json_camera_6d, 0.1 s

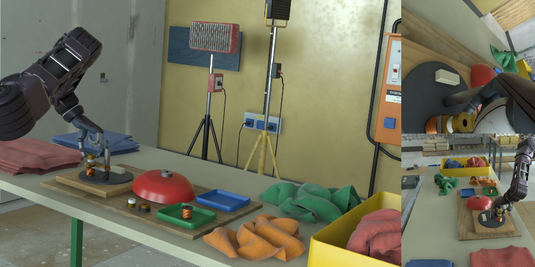R -323 61 1584, -1 100 -5, 97 2 24, 13, tips 13 21 104, 13 56 105, 5 36 62, -8 33 55, -18 33 50. Base. Camera 505, 7 -98 -20
{"arm": {"position": [-0.323, 0.061, 1.584], "rotation": [-0.244, 0.048, 0.969, 0.970, 0.021, 0.243], "gripper": 0.013, "thumb": [0.013, 0.021, 0.104], "index": [0.013, 0.056, 0.105], "middle": [0.005, 0.036, 0.062], "ring": [-0.008, 0.033, 0.055], "little": [-0.018, 0.033, 0.050]}, "base": [0.000, 0.000, 0.000]}

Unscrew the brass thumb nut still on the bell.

{"arm": {"position": [-0.324, 0.062, 1.583], "rotation": [-0.309, 0.047, 0.950, 0.951, 0.007, 0.309], "gripper": 0.012, "thumb": [0.013, 0.020, 0.104], "index": [0.013, 0.057, 0.105], "middle": [0.005, 0.036, 0.062], "ring": [-0.008, 0.034, 0.054], "little": [-0.018, 0.033, 0.050]}, "base": [0.000, 0.000, 0.000]}
